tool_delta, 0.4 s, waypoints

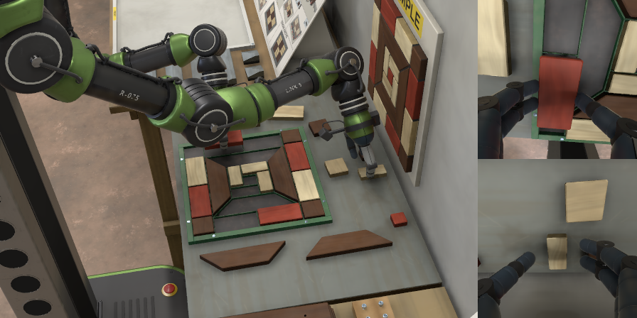R 200 1060 1071, 16 99 2, -22 1 97, 52, tips 0 -35 145, 12 34 147, -12 34 147. L -121 1058 1180, 0 100 0, 14 0 -99, 40, tips 0 29 145, 12 -28 147, -12 -29 146. Base. Camera 1107, -5 69 72, 100 8 0

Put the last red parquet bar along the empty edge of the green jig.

R493498502500499507501t500500500i500500500m500501500 L500500500500500500485t500490498i500508498m500507498 B500500500
